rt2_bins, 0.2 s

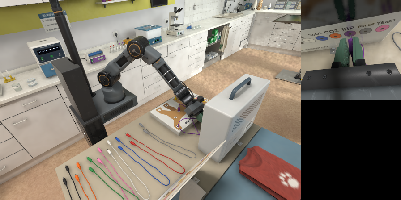R 272 -589 116, -1 -85 -53, -100 1 0, 11. Base. Camera -299 -886 699, 49 65 -58, 75 -65 -8

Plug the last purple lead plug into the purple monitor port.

0 128 125 128 128 128 128 255 128 128 128
